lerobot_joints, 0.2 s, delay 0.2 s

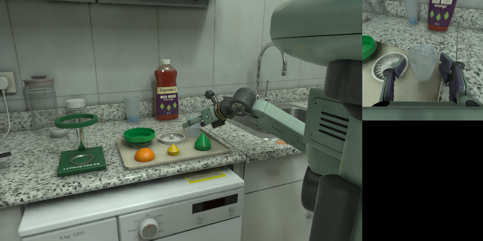R joints 59 71 -68 121 -127 64 30, 833 63 958, 79 38 -47, 43 -90 0, 78. Torso joints 593. Base. Camera -61 359 1241, 93 -25 -28, -27 -96 -1
{"j1.pos": 58.6, "j2.pos": 70.8, "j3.pos": -67.6, "j4.pos": 120.6, "j5.pos": -126.8, "j6.pos": 64.0, "j7.pos": 30.2, "grip.pos": 65, "t1.pos": 593.0, "forward.pos": 0.0, "left.pos": 0.0, "turn_left.pos": 0.0}

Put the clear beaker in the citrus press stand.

{"j1.pos": 58.4, "j2.pos": 70.7, "j3.pos": -67.8, "j4.pos": 120.6, "j5.pos": -127.6, "j6.pos": 64.2, "j7.pos": 30.8, "grip.pos": 43, "t1.pos": 592.9, "forward.pos": -0.2, "left.pos": 0.0, "turn_left.pos": 0.0}
